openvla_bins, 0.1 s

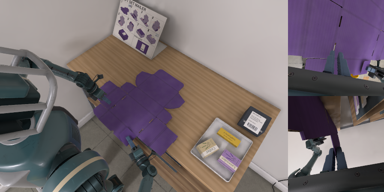R -87 238 1004, -55 -70 45, 0 54 84, 7. L -213 33 1075, 50 55 67, 64 28 -71, 9. Base. Camera 1811, -2 -55 -84

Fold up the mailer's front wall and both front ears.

128 128 128 128 128 128 0 114 122 131 120 136 123 22 128 128 128
